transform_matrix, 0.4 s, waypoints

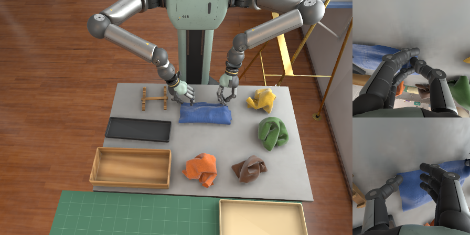R 484 -43 807, 0 37 -93, 2 93 37, 35, tips 0 -27 144, 23 26 147, 0 26 147, -23 26 147. L 485 148 812, 42 -13 -90, 8 99 -11, 0, tips 0 6 144, 23 7 143, 0 -11 149, -23 4 143. Base. Camera 1269 -16 1870, -54 -6 -84, -5 100 -4
right matrix: -1.000 0.017 -0.003 0.484 0.014 0.930 0.368 -0.043 0.009 0.368 -0.930 0.807; gripper: 0.035; thumb: 0.000 -0.027 0.144; index: 0.023 0.026 0.147; middle: 0.000 0.026 0.147; ring: -0.023 0.026 0.147
left matrix: -0.902 0.079 0.424 0.485 0.025 0.991 -0.132 0.148 -0.430 -0.108 -0.896 0.812; gripper: 0.000; thumb: 0.000 0.006 0.144; index: 0.023 0.007 0.143; middle: 0.000 -0.011 0.149; ring: -0.023 0.004 0.143
base: 0.000 0.000 0.000

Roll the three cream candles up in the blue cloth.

right matrix: -1.000 0.018 -0.006 0.483 0.015 0.930 0.368 -0.047 0.012 0.368 -0.930 0.805; gripper: 0.042; thumb: 0.000 -0.035 0.146; index: 0.023 0.025 0.147; middle: 0.000 0.025 0.147
left matrix: -0.902 0.079 0.424 0.483 0.025 0.991 -0.130 0.153 -0.430 -0.107 -0.896 0.812; thumb: 0.000 -0.007 0.136; index: 0.023 0.008 0.142; middle: 0.000 0.006 0.143; ring: -0.023 0.005 0.143
